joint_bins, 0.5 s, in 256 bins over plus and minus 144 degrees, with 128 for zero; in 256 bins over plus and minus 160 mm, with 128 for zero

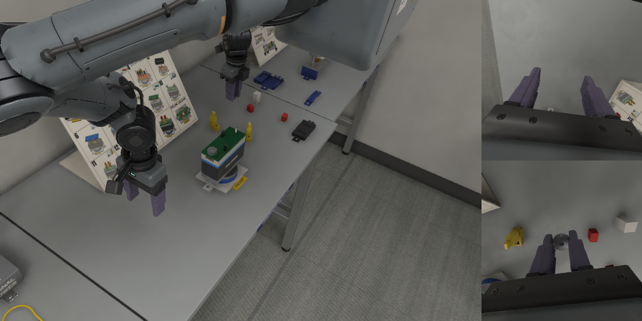R joints 69 40 -124 90 -43 -16 -34, 384 -266 84, 0 0 -100, -12 -99 0, 24. L joints 71 67 -123 124 -49 -32 48, 243 311 173, 0 0 -100, 100 0 0, 65. Torso joints 647. Base. Camera -190 706 858, 34 -64 -69, -84 -54 8

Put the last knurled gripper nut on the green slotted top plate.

132 121 126 142 122 120 103 39 128 128 128 128 128 128 128 176 129 128 128 128
